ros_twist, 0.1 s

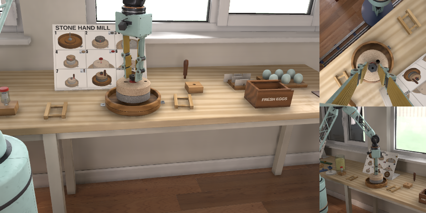R 464 -477 136, 1 0 -100, 73 68 1, 43. Base. Camera -761 -343 586, 88 -18 -43, -18 -98 4

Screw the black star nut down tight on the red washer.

twist: {linear: {x: 0.000, y: 0.000, z: 0.000}, angular: {x: 0.00, y: 0.00, z: 0.00}}
gripper: {position: 0.026}
cmd_vel: {linear: {x: 0.000, y: 0.000}, angular: {z: 0.00}}
